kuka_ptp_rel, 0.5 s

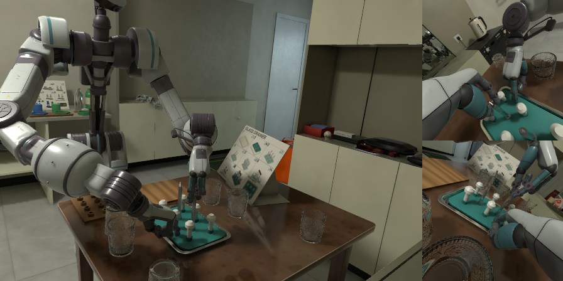R joints 70 23 -75 64 101 -58 -71, 721 7 23, -1 6 -100, -10 99 6, 0, tips 44 96 117, 40 136 150, 7 50 80. L joints 35 23 -20 106 30 -80 4, 688 146 142, -1 0 -100, -91 41 1, 0, tips 9 -48 153, 36 -67 154, 9 -56 87. Torso joints 537. Base. Camera 1494 -330 572, -81 53 -24, 53 85 7

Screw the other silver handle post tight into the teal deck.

L: GRIP(4.8)
L: SET_thumb({thumb_x 15.9, thumb_y 6.7, thumb_z -0.1})
L: SET_index({index_x -13.4, index_y -5.5, index_z -0.1})
